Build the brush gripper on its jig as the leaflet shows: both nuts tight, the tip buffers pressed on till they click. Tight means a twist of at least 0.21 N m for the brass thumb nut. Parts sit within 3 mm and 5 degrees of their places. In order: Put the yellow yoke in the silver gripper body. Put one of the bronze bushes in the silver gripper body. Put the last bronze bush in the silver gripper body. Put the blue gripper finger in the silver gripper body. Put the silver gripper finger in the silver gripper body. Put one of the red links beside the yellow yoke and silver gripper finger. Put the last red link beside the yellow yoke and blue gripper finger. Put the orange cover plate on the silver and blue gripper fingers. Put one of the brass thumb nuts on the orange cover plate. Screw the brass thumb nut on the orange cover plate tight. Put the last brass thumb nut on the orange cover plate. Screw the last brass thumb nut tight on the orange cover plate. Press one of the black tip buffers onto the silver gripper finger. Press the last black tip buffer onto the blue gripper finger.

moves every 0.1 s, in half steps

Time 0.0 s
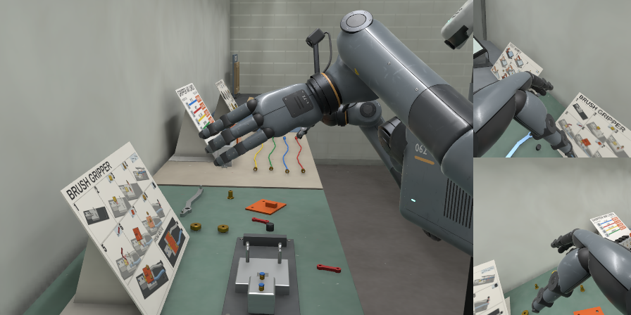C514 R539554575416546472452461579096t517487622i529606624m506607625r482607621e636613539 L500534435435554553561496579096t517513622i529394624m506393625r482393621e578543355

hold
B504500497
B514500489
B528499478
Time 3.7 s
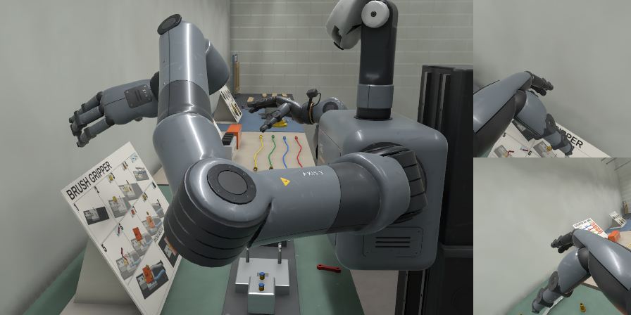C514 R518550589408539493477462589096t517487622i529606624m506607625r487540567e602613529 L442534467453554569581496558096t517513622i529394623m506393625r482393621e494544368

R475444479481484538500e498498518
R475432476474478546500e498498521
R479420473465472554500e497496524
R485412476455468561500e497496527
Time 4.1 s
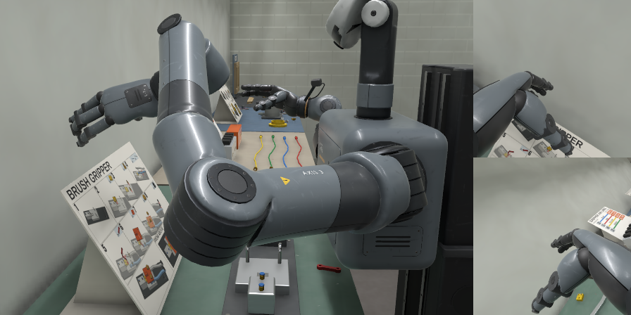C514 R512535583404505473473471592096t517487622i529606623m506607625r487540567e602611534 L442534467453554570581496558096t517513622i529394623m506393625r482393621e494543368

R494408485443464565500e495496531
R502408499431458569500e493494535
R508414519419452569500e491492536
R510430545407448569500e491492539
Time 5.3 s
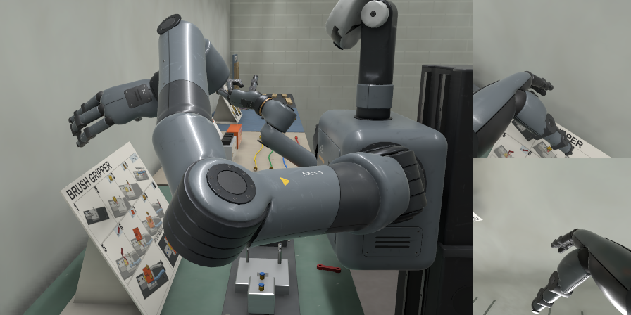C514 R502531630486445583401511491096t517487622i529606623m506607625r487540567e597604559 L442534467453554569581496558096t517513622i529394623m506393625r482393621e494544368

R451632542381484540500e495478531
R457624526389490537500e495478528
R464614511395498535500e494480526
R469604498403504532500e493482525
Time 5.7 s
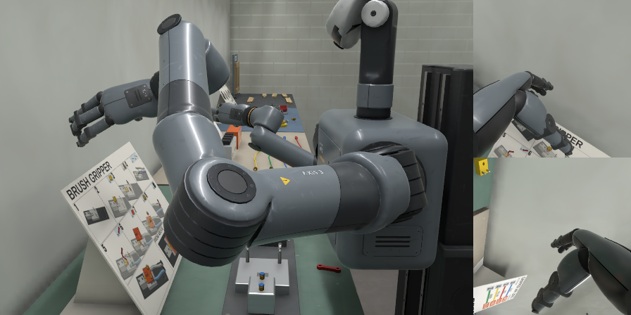C514 R492560637483520596405472489096t517487622i529606623m506607625r487540567e595600565 L442534467453554570581496558096t517513622i529394623m506393625r482393621e494543368

R473594490409508530500e493484522
R478586483415512526500e492484520
R482576478423516520500e493484517
R485566476433518516500e493486517
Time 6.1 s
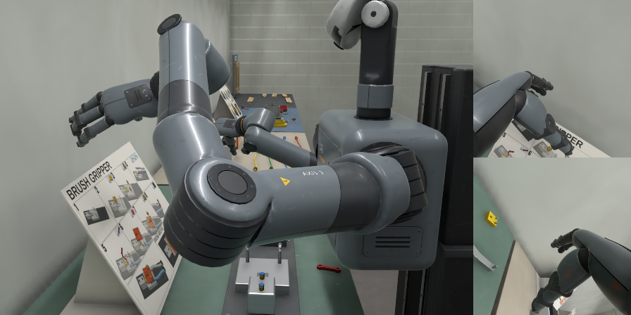C514 R487581633481571568412456521096t517487622i529606623m506607625r487540567e593597569 L442534467453554569581496558096t517513622i529394623m506393625r482393621e494543368

R488556476440518513500e493488515
R491548477448518510500e494490512
R492538479456516507500e495490511
R497532482465514505500e496494508
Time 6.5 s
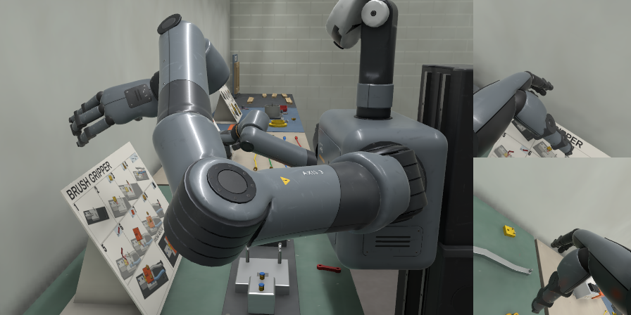C514 R485593627481591538420463548096t517487622i529606623m506607625r487540567e592595571 L442534467453554569581496558096t517513622i529394623m506393625r482393621e494543368

R498524487473512504500e497496507
R497516490481510501500e496496505
R498508494490506500500e498496504
R500502497
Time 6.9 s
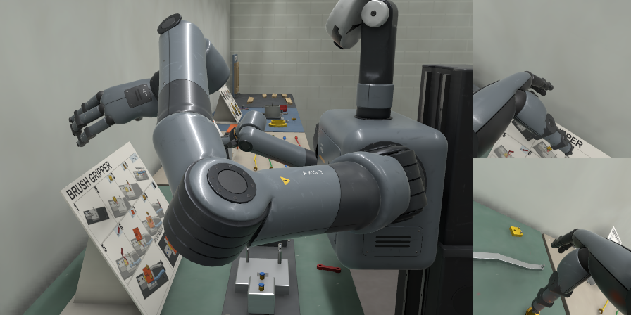C514 R484597625482595525425470558096t517487622i529606623m506607625r487540567e591594572 L442534467453554570581496558096t517513622i529394623m506393625r482393621e494543368

hold
hold
hold
R484504502500494500500t500505502i499495501m500494500
R463510504503488500500t500511502i499489501m500489500
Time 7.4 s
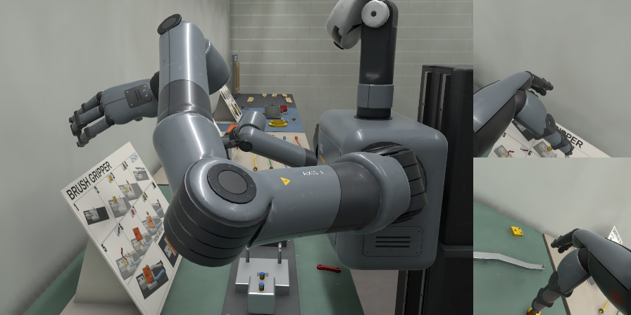C514 R483597625482595525424470557096t517488622i529605624m506606625r487540567e591594573 L442534467453554570581496558096t517513622i529394623m506393625r482393621e494544368

R446514504507482500500t500511502i499489501m500488500
R437518505509476499500t500510500i499488500m500488500
R436518506509468499500t500510500i499488500m500488500
R440516506509466499500t500510500i499489500m500488500
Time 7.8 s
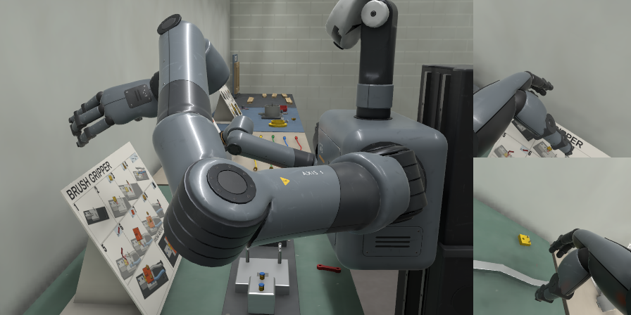C514 R470601626478594526415469541070t517502624i527588625m506590625r487540567e584591578 L442534467453554569581496558096t517513622i529394623m506393625r482393621e494543368

R445512505509464496500t500512500i500496500m500490500
R446508504508464494500i500496500m500495500
R449506504505464494500t500502500i500496500m500497500
R449504504504464492500t500498500i500500499m500499500
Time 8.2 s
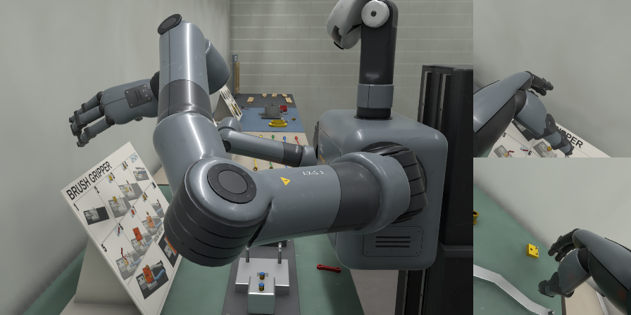C514 R459603627476594526406471516052t517513624i527581625m506581625r487540567e577584584 L442534467453554569581496558096t517513622i529394623m506393625r482393621e494543368

R447504505503464490500t500505500i500498500m500496500r500500499
R445504505501466487500t500501500m500499500r500500501e438444530
R443504506493468483500t500503499i500497500m500498499r500499500
R443504506488472479500t500499500i500499500m500502500r500500501
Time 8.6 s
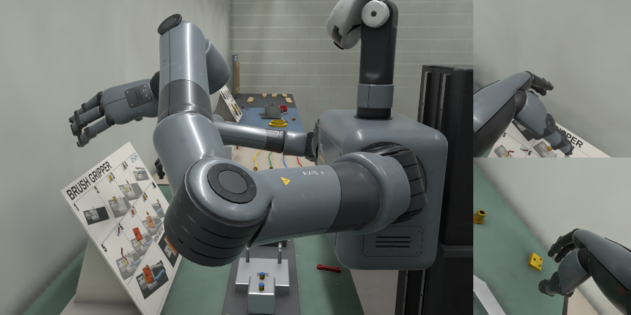C514 R447604628480596520402481492048t517514624i527579625m506578624r487540567e563573590 L442534467453554569581496558096t517513622i529394623m506393625r482393621e494543368

R445504505485478479500
R447504505482482478500
R455504502481486479500
R463506499484488482500
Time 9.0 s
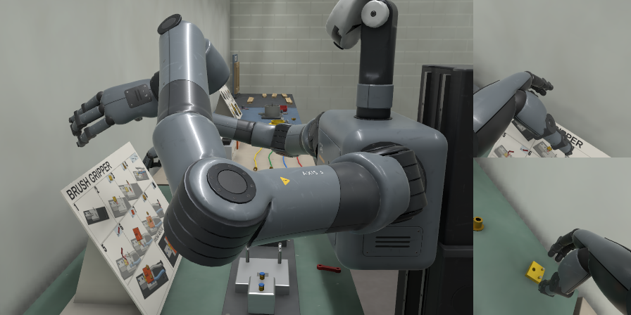C514 R437606630494600505402495480050t517513624i526579625m506580625r487540567e538569588 L442534467453555569581496558096t517513622i529394623m506393625r482393621e494543368

R479512498491494487500
R492514499497498495500
R500510500
R500504500500500500500
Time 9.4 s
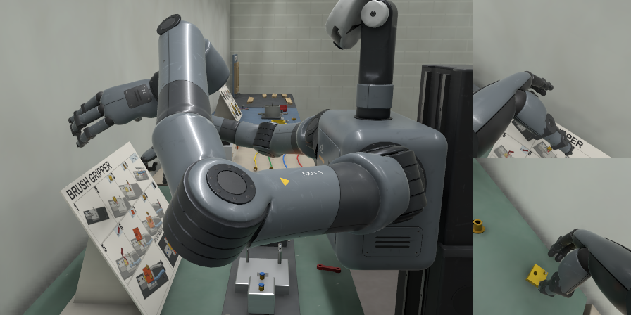C514 R435609630500600500403500477050t517513624i526579625m506580625r487540567e528568585 L442534467453554569581496558096t517513622i529394623m506393625r482393621e494543368

R500500500
hold
hold
hold
R501498502
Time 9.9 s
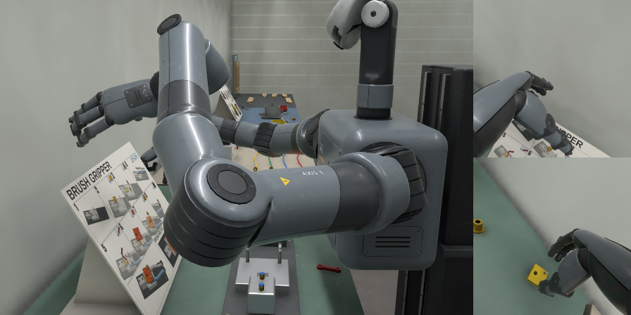C514 R435609630500600500403500477050t517513624i526579625m506580625r487540567e528568585 L442534467453554569581496558096t517513622i529394623m506393625r482393621e494544368

hold
R498498501
hold
hold
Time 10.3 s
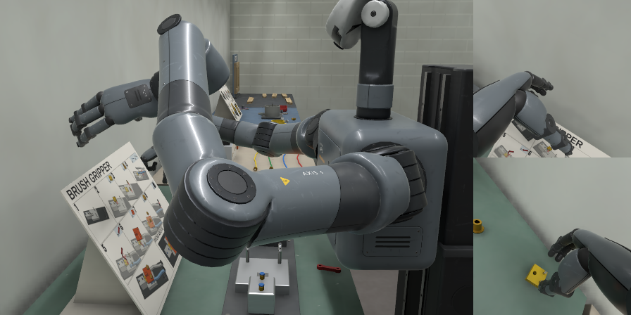C514 R435609630500600500403500477050t517513624i526579625m506580625r487540567e527567585 L442534467453554569581496558096t517513622i529394623m506393625r482393621e494544368

hold
R503506500
R504512499500502500500
R504518499
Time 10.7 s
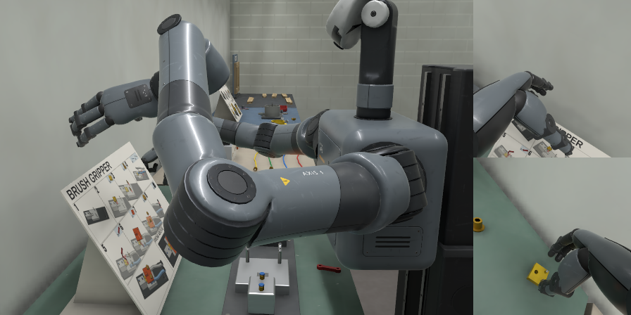C514 R435611630500600500402500478050t517513624i526579625m506580625r487540567e528568585 L442534467453554569581496558096t517513622i529394623m506393625r482393621e494544368

R504522502500502500500
R503526500
R502528499
R502526499
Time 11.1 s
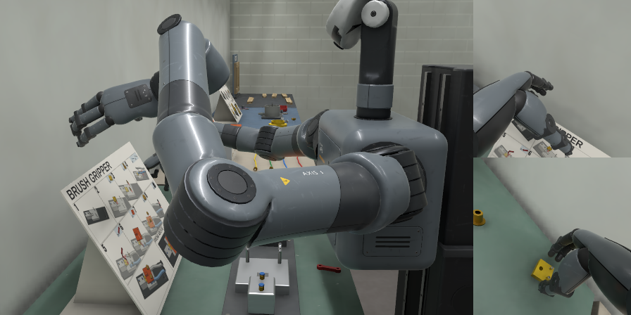C514 R436616630500600500402500479050t517513624i526579625m506580625r487540567e529570584 L442534467453554569581496558096t517513622i529394623m506393625r482393621e494544368

R502524499
R500520500
R500516500
R500510500
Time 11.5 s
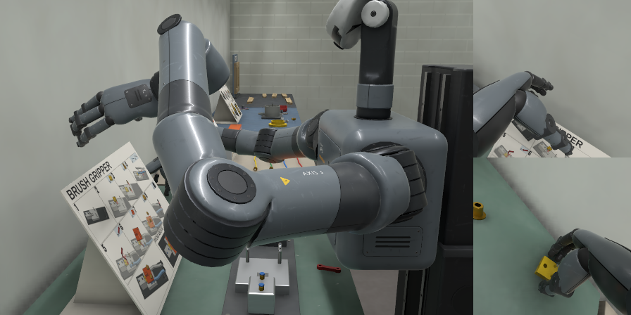C514 R436620630500600500402500479050t517513624i526579625m506580625r487540567e528572584 L442534467453554569581496558096t517513622i529394623m506393625r482393621e494544368

R502508499
hold
R500500500
hold
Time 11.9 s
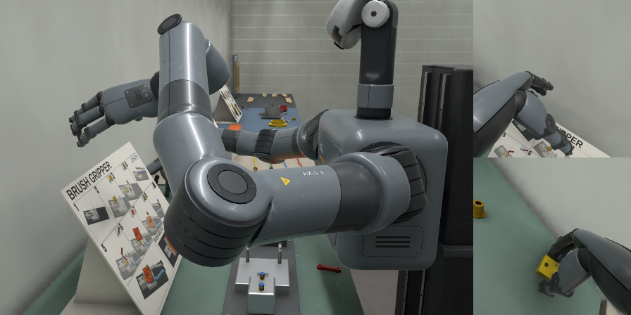C514 R436621630500600500402500479050t517513624i526579625m506580625r487540567e528572584 L442534467453554569581496558096t517513622i529394623m506393625r482393621e494544368

Rt500505500i500495500m500495500
hold
Rt500505500i500495500m500495500
Rt500505500i500495500m500495500
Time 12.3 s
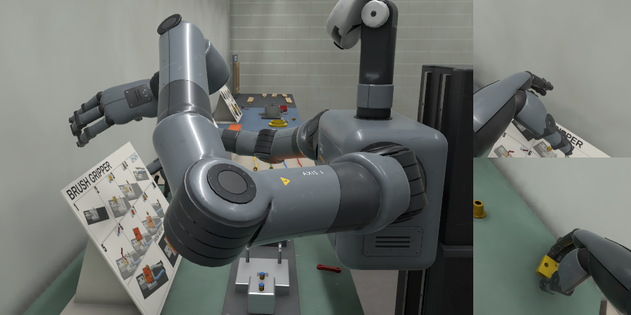C514 R436621630500600500402500479040t517518624i526574625m506575625r487540567e528572584 L442534467453554569581496558096t517513622i529394623m506393625r482393621e494544368

Rt500505500i500495500m500495500
Rt500505500i500495500m500495500
Rt500501500i500499500m500499500
Rt500509498i500496499m500497499r500500498
Rt501517496i499493498m500494498r500500497
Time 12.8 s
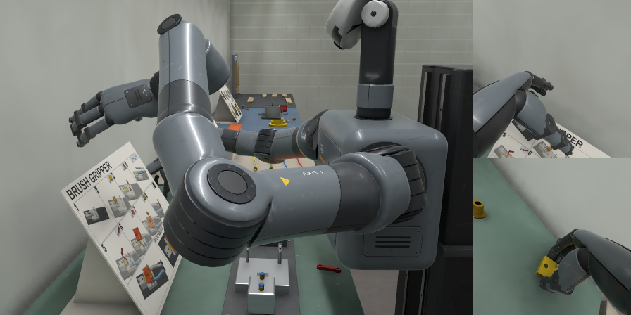C514 R436621630500600500402500479035t517520624i526571625m506572625r487540567e528572584 L442534467453554569581496558096t517513622i529394623m506393625r482393621e494544368

Rt502521495i499491498m500491497r500500497
Rt502519495i499490498r500500497
Rt502520495i499489498m500489497r500500497
Rr500500497
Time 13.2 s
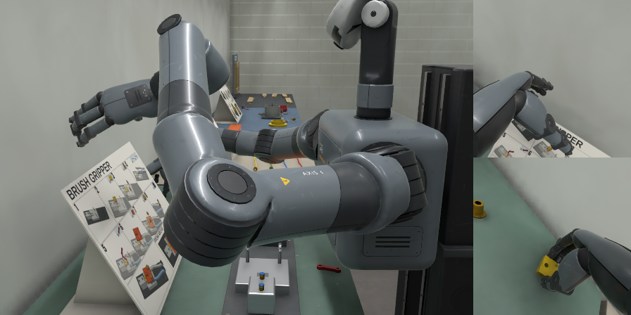C514 R436621630500600500402500479033t517522623i526571625m506572625r487540563e528572584 L442534467453554569581496558096t517513622i529394623m506393625r482393621e494544368

Rr500500497
hold
Rr500500497
hold
